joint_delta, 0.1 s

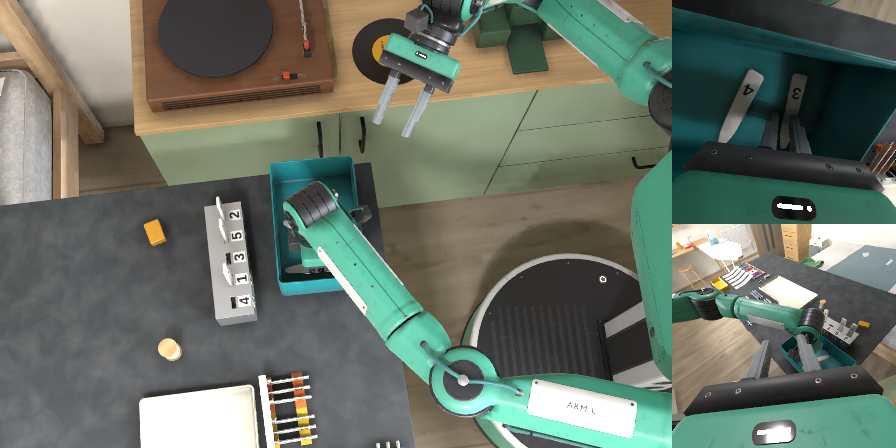R joints 49 60 -18 120 -79 69 -10, 539 -238 358, 43 76 -49, 87 -49 -1, 38. L joints 77 -13 -86 43 -109 92 -120, 670 -126 20, 0 13 -99, -6 99 13, 16. Torso joints 591. Camera 644 269 1338, -1 -33 -94, -100 4 0

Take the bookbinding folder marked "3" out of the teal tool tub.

R502499499499500501500500 L499475498462500490488499
